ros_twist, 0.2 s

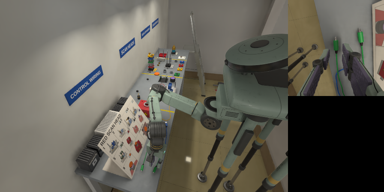R 488 309 911, 2 9 -100, 98 -18 0, 28. Base. Camera 376 703 1672, 29 -74 -61, -95 -32 -5

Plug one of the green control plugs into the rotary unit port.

twist: {linear: {x: 0.000, y: 0.001, z: -0.002}, angular: {x: -0.02, y: 0.02, z: 0.02}}
gripper: {position: 0.028}
cmd_vel: {linear: {x: 0.000, y: 0.000}, angular: {z: 0.00}}
